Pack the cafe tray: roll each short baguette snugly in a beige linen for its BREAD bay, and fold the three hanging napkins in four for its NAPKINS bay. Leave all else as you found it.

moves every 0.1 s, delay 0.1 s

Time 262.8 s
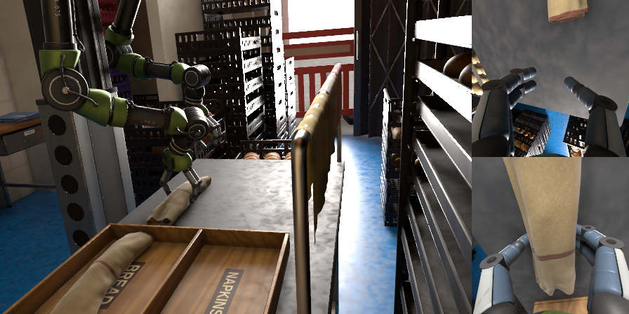C517 R452613529502600499595498468056t500463646i512536647m488536647e396522491 L472588587535591478422541547043t500531645i512470647m488470646e390507623

R498500500t500532489i500475494m500475494
R498500500501500500500t500528491i500478495m500477495
R497500500t500526493i500479496m500478496
Rm500479496
R497501500t500525493i500480496
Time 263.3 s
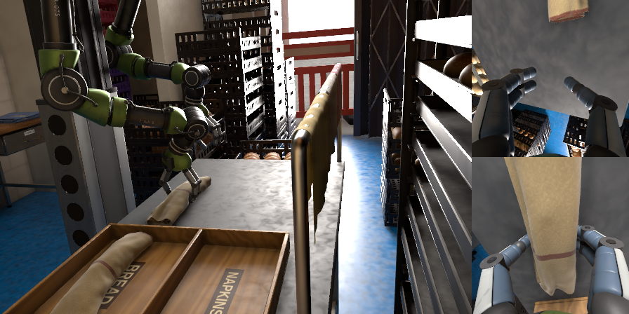C517 R451613529502600500595498468052t500466645i512534646m488535646e395522491 L472588587535591478422541547043t500531645i512470647m488470646e390506623

R498501500500500501500
R498501500
R498501500t500524493m500480496
R498501500i500481496
R497501500
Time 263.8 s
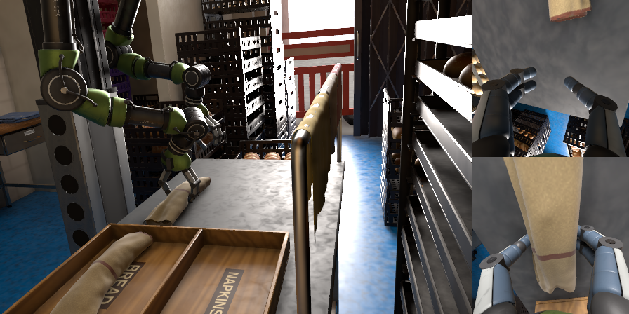C517 R451613529501600500595499468052t500466645i512534646m488535646e395522490 L472588587535591478422541547043t500531645i512470647m488470646e390507623

hold
R498501500
hold
hold
hold
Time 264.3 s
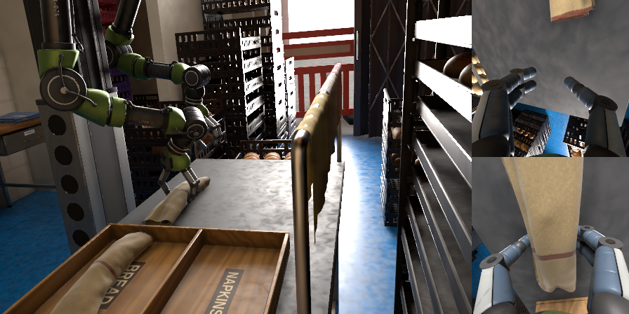C517 R450613529501600500595499468052t500466645i512534646m488535646e395522490 L472588587535591478422541547043t500531645i512470647m488470646e390507623

hold
hold
hold
hold
Rt500523494
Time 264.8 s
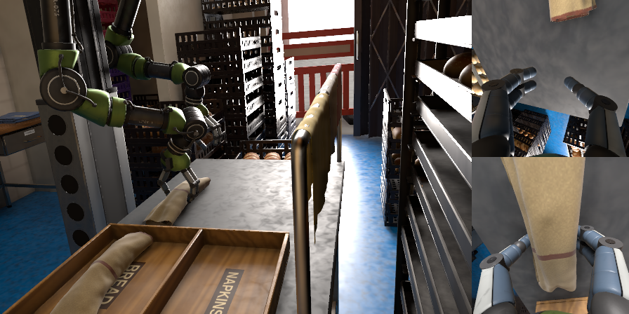C517 R450613529501600500595499468052t500466645i512533646m488535646e395522490 L472588587535591478422541547043t500531645i512470647m488470646e390507623

hold
hold
hold
hold
Ri500482496
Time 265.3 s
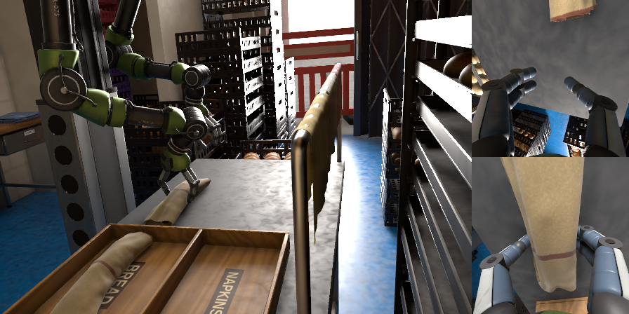C517 R450613529501600500595499468051t500466645i512533646m488535646e395522490 L472588587535591478422541547043t500531645i512470647m488470646e390507623

hold
hold
hold
hold
hold
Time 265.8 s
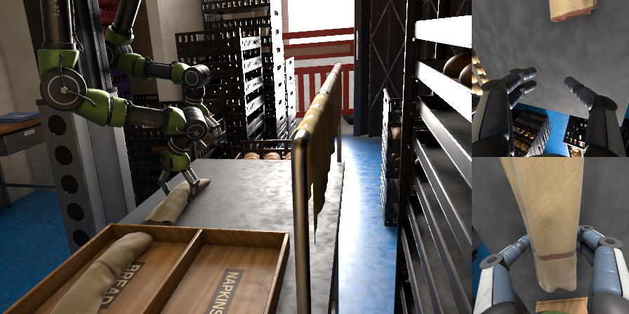C517 R450612529501600500595499468051t500466645i512533646m488535646e395522490 L472588587535591478422541547043t500531645i512470647m488470646e390507623

Rm500481496
hold
hold
hold
hold
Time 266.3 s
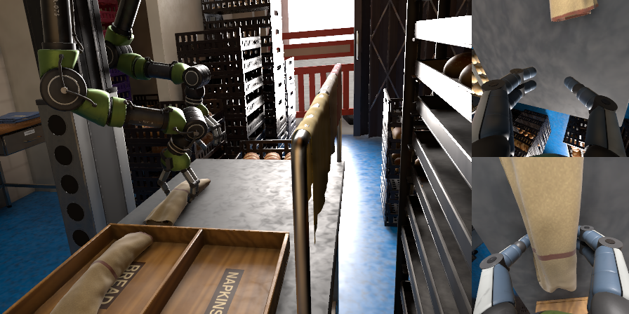C517 R450612529501600500595499468051t500466645i512533646m488535646e395522490 L472588587535591478422541547043t500531645i512470647m488470646e390507623

hold
hold
hold
hold
hold
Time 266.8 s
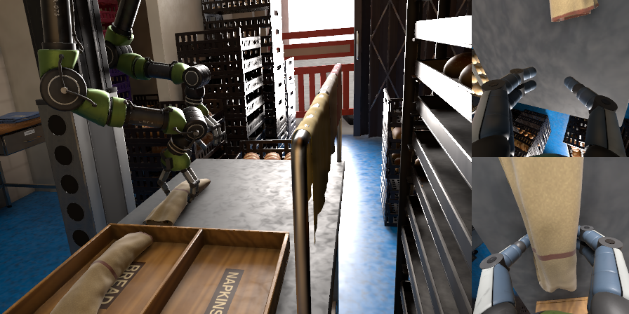C517 R450612529501600500595499468051t500466645i512533646m488535646e395522490 L472588587535591478422541547043t500531645i512470647m488470646e390507623

hold
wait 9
R499499500
R499497500499500498500
R499494500499500496500
R500490499498500495500
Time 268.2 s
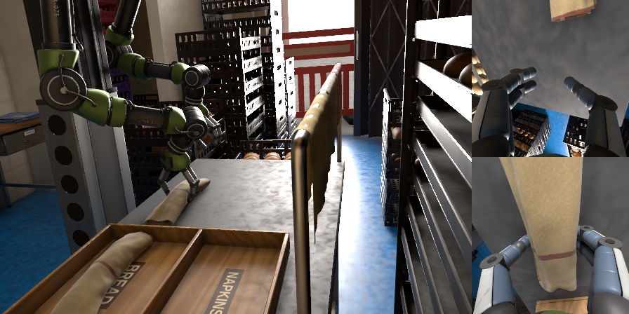C517 R450612529501600500595499468051t500466645i512533646m488535646e395522490 L472588587535591478422541547043t500531645i512470647m488470646e390507623

R501485498498500493500
R503481498497500491500
R504477495497500490500
R507474492496499489500
R510472486495499488500
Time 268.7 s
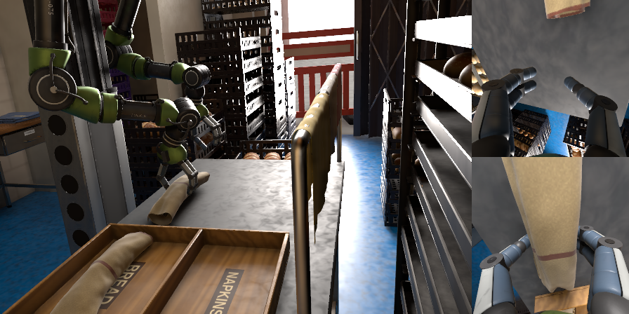C517 R451606529512599496594487468051t500466645i512533646m488535646e389521486 L472588587535591478422541547043t500531645i512470647m488470646e390507623

R514471480495499487500
R514473474496499488500
R514477470496499489500t500522494
R512482467497499491500
R510485464497499493500
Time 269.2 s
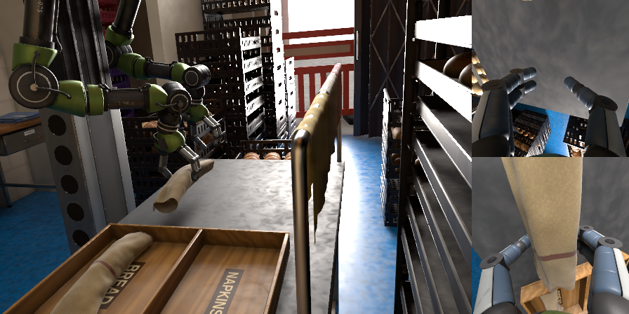C517 R457594520529595491591469471051t500466645i512533646m488535646e381518483 L472588587535591478422541547043t500531645i512470647m488470646e390507623

R508487461498499494500
R507489459497499494500
R505492458498499494500
R503494459498499495500m500481497
R501497459498500497500
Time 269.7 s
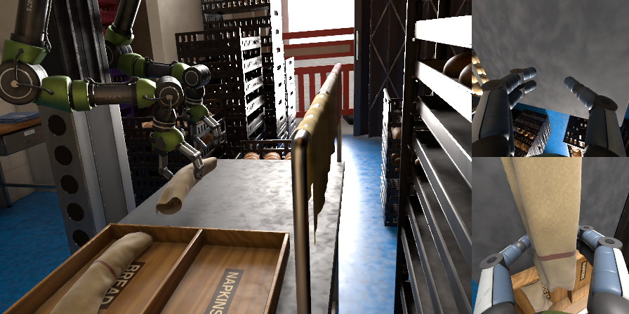C517 R461589505538592489588461473051t500466645i512533646m488535646e372516489 L472588587535591478422541547043t500531645i512470647m488470646e390507623

R501498459
R501498459
R501498459499500500500i500483496
R499499458
R499499458i500484497
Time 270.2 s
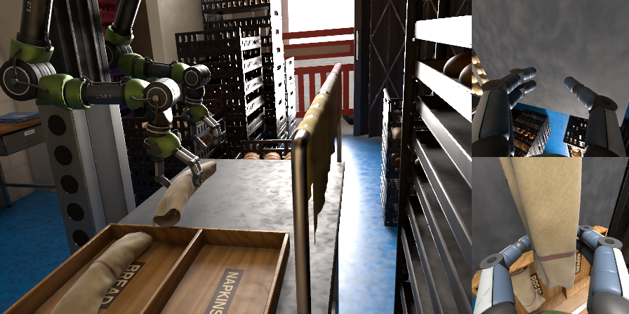C517 R462588486541590488587457475051t500466645i512533646m488535646e371515503 L472588587535591478422541547043t500531645i512470647m488470646e390507623

R498499457499500499500t500521495m500482497
R497499458
R496499458
R495499458499500500500
R494499458
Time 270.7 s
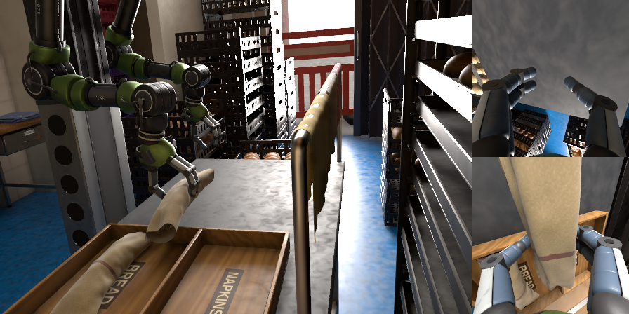C517 R461588468542590488586456475051t500466645i512533646m488535647e379517512 L472588587535591478422541547043t500531645i512470647m488470646e390507623

R492499459
R491499459499500500500
R489499460
R488500460500499500500 L500499500
R488501461
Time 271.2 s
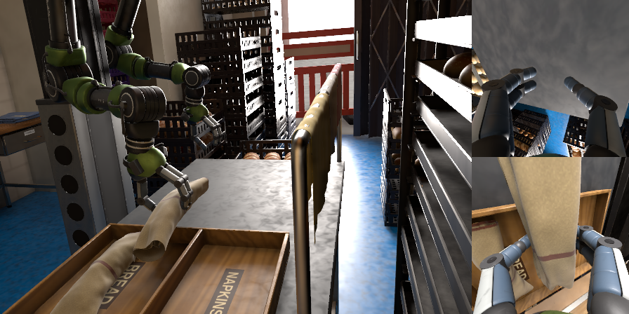C517 R459588452543590488586456476051t500466645i512533646m488535647e390520514 L472588587535591478422541547043t500531645i512470647m488470646e390507623

R488503463500499501500
R489504465
R489504468
R490504471499500501500
R491503475
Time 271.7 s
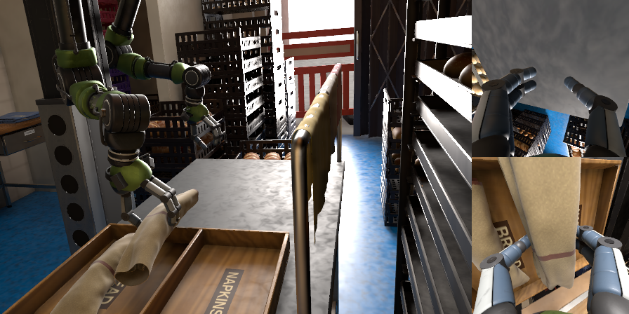C517 R454589434542590489587456477051t500466645i512533646m488535647e400522508 L472588587535591478422541547043t500531645i512470647m488470646e390507623

R492503478
R494503481500500501500
R495502484t500520495
R496501488
R497501492
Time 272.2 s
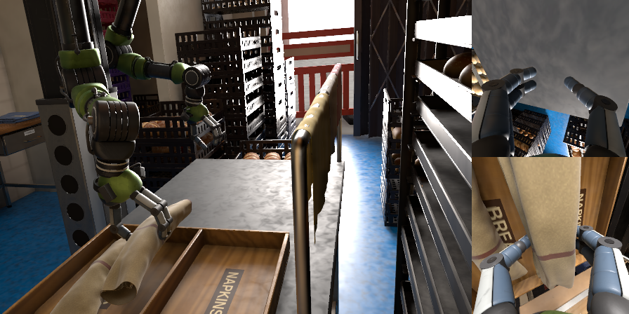C517 R451591424542590489587457477051t500466645i512533646m488535647e404523502 L472588587535591478422541547043t500531645i512470647m488470646e390507623

hold
R499500499
Rm500483496
hold
Ri500485497
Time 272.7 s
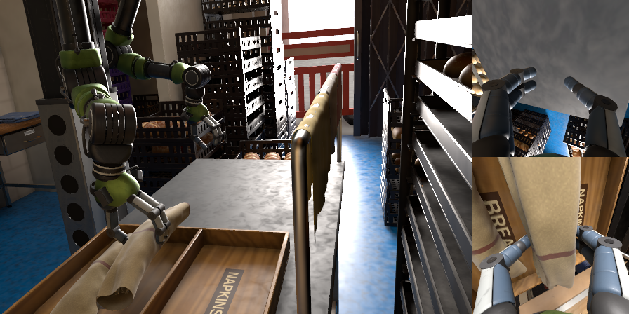C517 R451591422541590489587457477051t500466645i512533646m488535647e405523501 L472588587535591479422541547043t500531645i512470647m488470646e390507623

hold
hold
Rt500521495
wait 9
R500501501
R500503501
R501507501500499501500
R501510501
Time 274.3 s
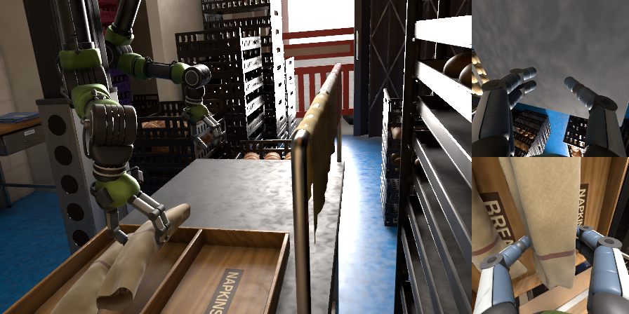C517 R451592422541590489587457477051t500466645i512533646m488535646e405523501 L472588587535591479422541547043t500531645i512470647m488470646e390507623

R501514501500500502500
R501516502
R501517501501500502500
R500517501501500502500
R500517500501500504500
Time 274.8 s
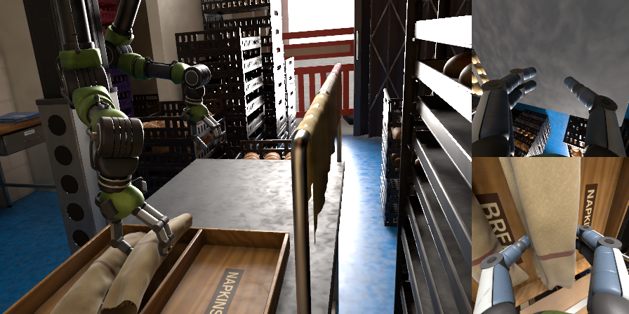C517 R451599423539592490589460477051t500466645i512533646m488535646e406523499 L472588587535591479422541547043t500531645i512470647m488470646e390507623

R499517501501500506500
R499516501502500507500
R498514501502500507500
R498511501502500507500
R497509502502500507500
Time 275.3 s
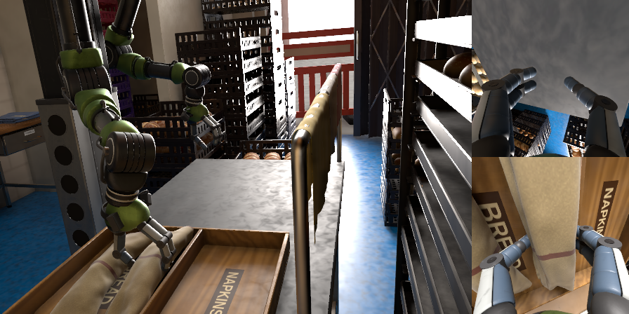C517 R451606423531595492592468476051t500466645i512533646m488535646e408523495 L472588586535591479422541547043t500531645i512470647m488470646e390507623

R497506501502500508500
R496505502502500508500
R495503502502500508500
R495503502502500507500i500484497
R495502502502500507500
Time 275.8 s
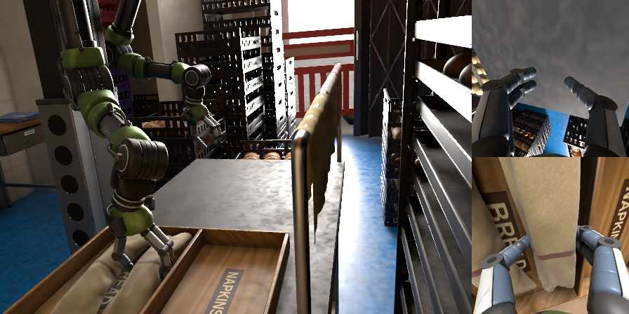C517 R449609423520598495595480476051t500466645i512533646m488535646e411523491 L472588586535591479422541547043t500531645i512470647m488470646e390507623

R494502503502500507500
R494502503502500507500m500482497
R494502502502500506500
R494502502502500505500
R495502502501500504500
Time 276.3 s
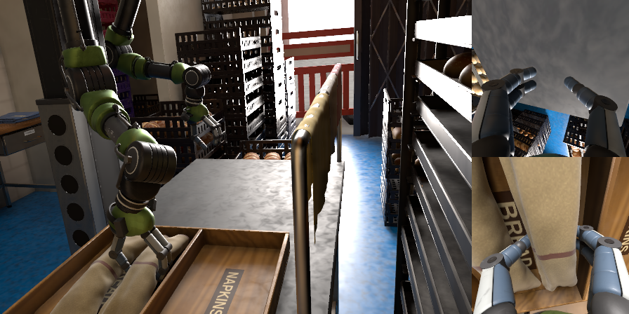C517 R447609424511599497596489475051t500466645i512533647m488535646e413522488 L472588587535591478422541547043t500531645i512470647m488470646e390507623

R495501502501500503500
R497501502501500502500
hold
R499501501500500501500
R499501501
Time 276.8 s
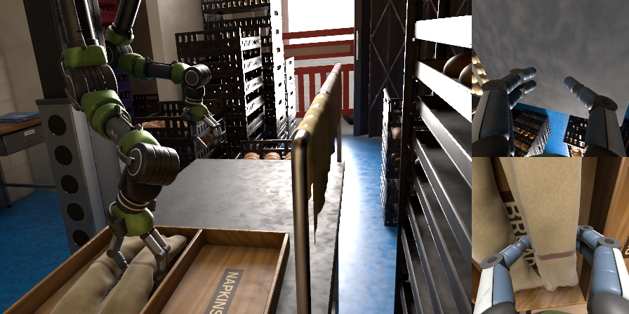C517 R445610424506600498597494475051t500466645i512533647m488535646e413522487 L472588587535591478422541547043t500531645i512470647m488470646e390507623

hold
hold
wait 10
R499501501500500499500t500520495
R498501501t500512498i500491498m500489498
R498501501500500498500t500498501i500503500m500501500
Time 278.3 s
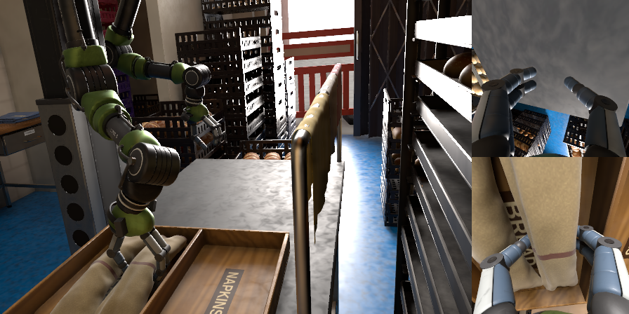C517 R445610424505600498597494475051t500466645i512533647m488535647e413522487 L472588587535591478422541547043t500531645i512470647m488470646e390507623

Rt500490501i500510500m500508500
R499500501500500498500t500488501i500511500m500509500
R499499501499500498500t500490500m500508500
Rt500496500i500504500m500503500
R499499501499500498500
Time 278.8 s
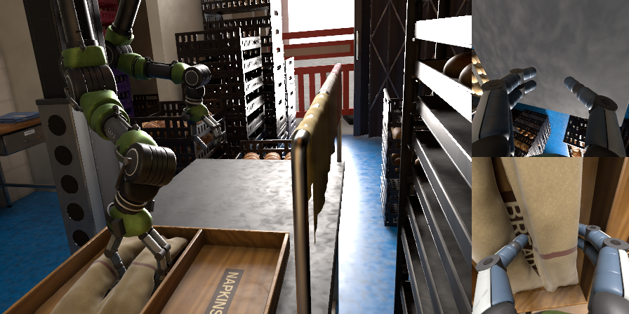C517 R445610424508600498596492475072t500455646i512544647m488544647e413522488 L472588586535591479422541547043t500531645i512470647m488470646e390507623

R499496501
R499492501499500497500
R499486501499500496500
R499482500499500495500
R498480501499500494500
